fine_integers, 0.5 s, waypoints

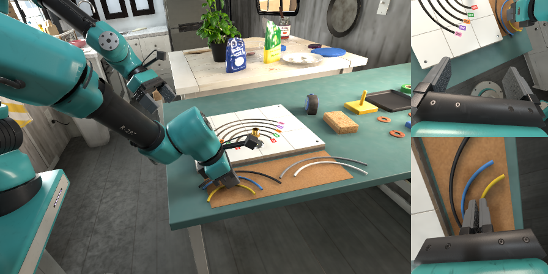R 699 -109 903, 43 -5 -90, -10 -99 0, 5. L 566 144 1049, 51 -46 -73, -56 -82 12, 94. Camera 572 -525 1327, 14 83 -54, 97 -23 -10
69898,-10902,90340,30348,-1581,6925,470,56565,14409,104855,25547,-7255,9447,9400

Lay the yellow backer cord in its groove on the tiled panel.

70569,-10182,97719,30349,-1582,6935,685,56563,14409,104858,25546,-7255,9447,9400
